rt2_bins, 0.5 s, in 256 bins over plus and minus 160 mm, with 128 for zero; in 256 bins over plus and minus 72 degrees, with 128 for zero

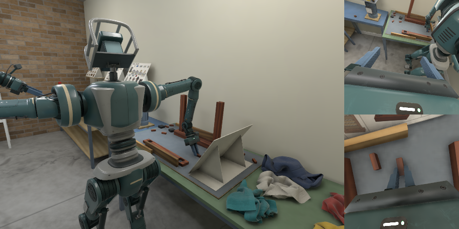R -89 -527 26, -50 -1 -87, -1 100 0, 15. L 362 258 446, -3 -86 -51, -100 4 -1, 110. Base. Camera -813 390 620, 71 -66 -26, -67 -74 3

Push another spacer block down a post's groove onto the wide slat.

0 146 108 165 128 128 128 255 128 128 128 128 128 128 0 128 128 128
